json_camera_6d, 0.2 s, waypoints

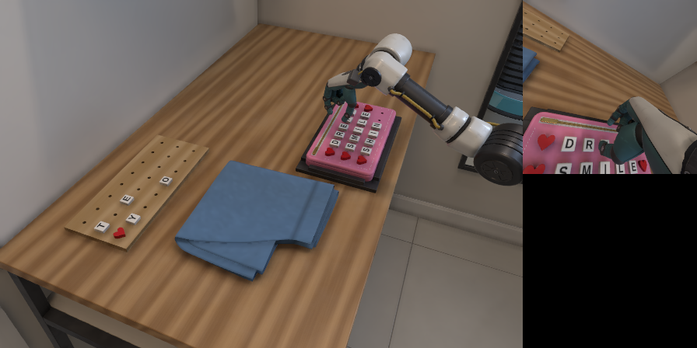R 197 -156 1119, -1 75 66, -69 -48 54, 18, tips 15 24 124, 15 70 125, 6 43 74, -10 40 66, -21 39 59. Base. Camera 710, 0 -76 -65
{"arm": {"position": [0.197, -0.156, 1.119], "rotation": [-0.721, 0.449, -0.527, -0.692, -0.479, 0.540], "gripper": 0.018, "thumb": [0.015, 0.024, 0.124], "index": [0.015, 0.070, 0.125], "middle": [0.006, 0.043, 0.074], "ring": [-0.010, 0.040, 0.066], "little": [-0.021, 0.039, 0.059]}, "base": [0.000, 0.000, 0.000]}

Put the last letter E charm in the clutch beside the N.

{"arm": {"position": [0.198, -0.156, 1.119], "rotation": [-0.721, 0.449, -0.528, -0.693, -0.479, 0.539], "gripper": 0.018, "thumb": [0.014, 0.024, 0.124], "index": [0.015, 0.071, 0.126], "middle": [0.006, 0.043, 0.075], "ring": [-0.010, 0.040, 0.066], "little": [-0.021, 0.039, 0.059]}, "base": [0.013, -0.001, 0.021]}
